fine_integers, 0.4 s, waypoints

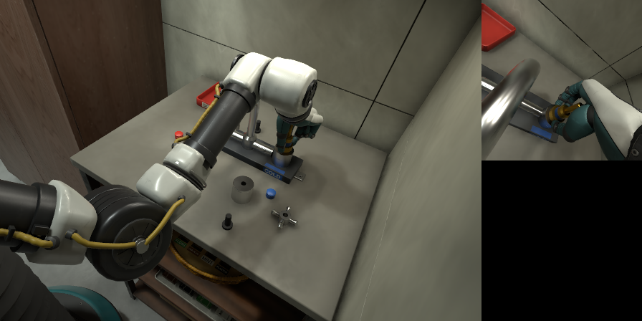R 584 -464 79, 0 -1 -100, 99 -16 0, 25, tips 16 27 124, 24 68 126, 5 66 125, -10 41 57, -22 41 52. Base. Camera 73 -540 500, 68 23 -70, 43 -90 11
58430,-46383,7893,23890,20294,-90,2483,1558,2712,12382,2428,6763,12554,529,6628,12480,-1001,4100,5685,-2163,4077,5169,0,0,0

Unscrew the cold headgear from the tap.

58416,-46356,7942,15517,27322,15,1007,1606,4309,11931,2276,5802,12302,526,5835,12236,-996,4232,5610,-2152,4154,5093,2,8,0
